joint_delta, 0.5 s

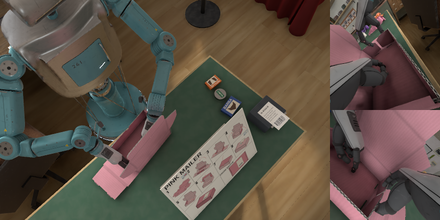R joints 53 46 -61 112 30 -66 50, 524 -180 862, 8 1 -100, 97 22 8, 52, tips 14 12 124, 21 78 125, 4 81 126. L joints 61 16 -65 78 61 -63 -16, 517 1 817, -3 8 -100, -39 92 9, 0, tips 32 -78 95, 29 -109 121, 5 -41 64. Torso joints 289. Base. Camera 876 -110 1949, -33 20 -92, 68 73 -9

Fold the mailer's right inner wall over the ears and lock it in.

R503481496493496488501502t501499501i500504501m500500500 L503489489482492490502500t500500500i499499500m501501500 B500500500
